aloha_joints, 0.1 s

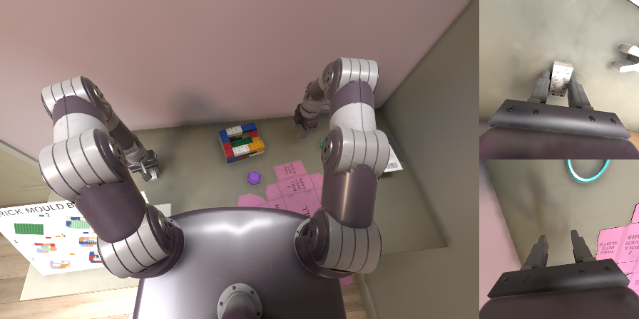R joints 8 62 9 76 0 33 -115, 535 -255 69, 0 0 -100, -96 -29 0, 46. L joints 28 44 42 85 1 9 -10, 371 354 18, 0 0 -100, -32 95 0, 37. Torso joints 789. Base. Head 0 63. Camera 7 0 844, 45 0 -89, 0 -100 0
[0.491, 0.766, 0.727, 1.487, 0.018, 0.155, -0.179, 0.39, 0.141, 1.090, 0.158, 1.321, 0.004, 0.573, -2.007, 0.49, 0.789, 0.000, 0.000, 0.000, -0.001, 1.099]

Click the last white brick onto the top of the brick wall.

[0.492, 0.766, 0.726, 1.486, 0.016, 0.157, -0.177, 0.00, 0.140, 1.090, 0.158, 1.321, 0.004, 0.573, -2.007, 0.49, 0.789, 0.000, 0.000, 0.000, -0.002, 1.099]
